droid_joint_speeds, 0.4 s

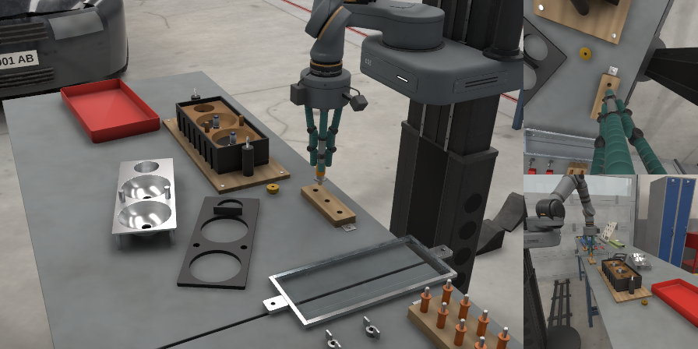R joints 59 -108 39 115 -7 28 72, 366 126 92, 1 1 -100, -50 -87 -1, 19. Torso joints 867. Base. Camera 946 1074 667, -37 -80 -48, -91 42 0

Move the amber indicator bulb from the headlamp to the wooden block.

[0.06, 0.01, 0.15, 0.01, 0.05, -0.19, -0.03, 1.00, 0.000, 0.000, 0.000, 0.000]
